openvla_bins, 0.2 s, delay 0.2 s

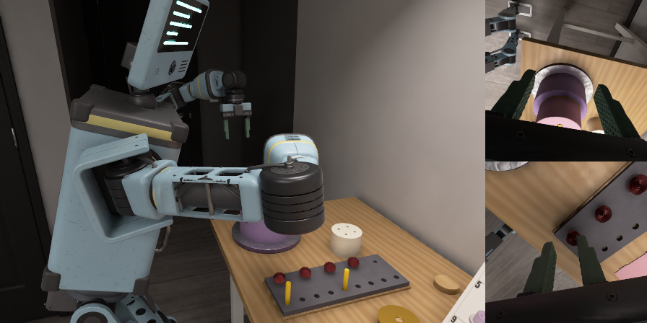R 103 171 885, 1 94 33, 97 7 -22, 26. L -21 -101 1281, 6 98 18, 96 -10 27, 70. Base. Camera 1478, -1 -95 -33

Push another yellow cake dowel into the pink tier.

130 149 99 129 140 132 60 128 128 128 128 128 128 162 128 128 128
